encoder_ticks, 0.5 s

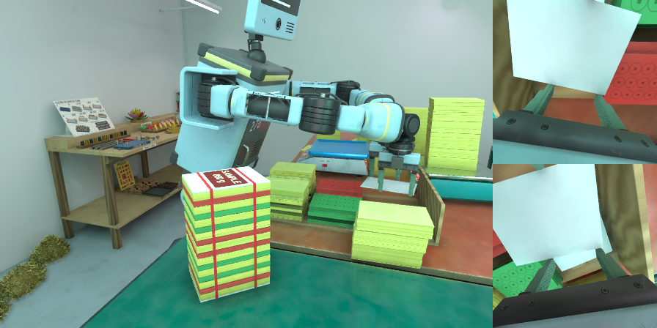R joints 106 9 -96 61 -94 84 -29, 591 -61 109, 0 -5 -100, 99 -14 1, 76. L joints 111 17 -103 77 -90 78 -38, 556 85 108, 1 4 -100, -99 14 0, 76. Torso joints 446. Base. Camera 546 -1095 464, -40 87 -27, 91 41 -2
3253,2149,961,2743,978,2999,1718,76,3306,2238,875,2921,1024,2941,1620,76,446,0,0,2048

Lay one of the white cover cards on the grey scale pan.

3301,2011,976,2712,1018,3044,1911,76,3365,2436,892,3084,1039,2977,1485,76,445,0,0,2048
